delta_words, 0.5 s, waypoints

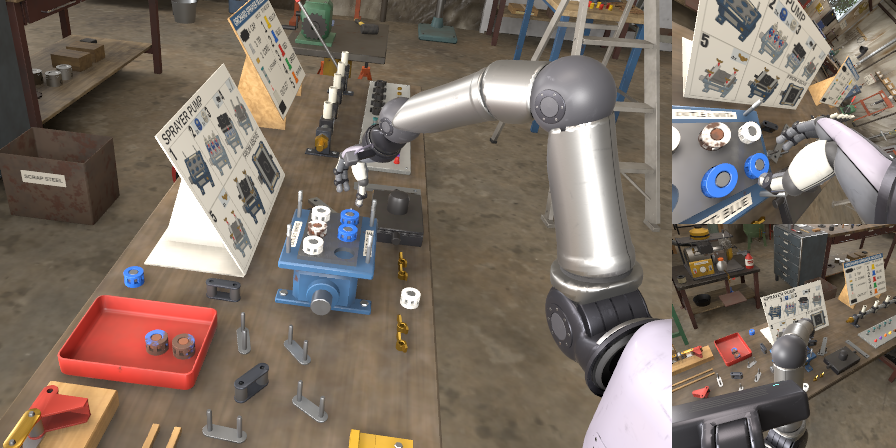R 70 508 939, -1 100 0, -49 -1 87, 43, tips 12 11 105, 20 66 105, 5 67 105, -8 33 55. Base. Camera 677, 4 52 85, 100 -8 0

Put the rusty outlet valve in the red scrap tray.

R left 56 down 1 near 45 tipaway 0 close 1t500501500i500499500m500499500 B500500500
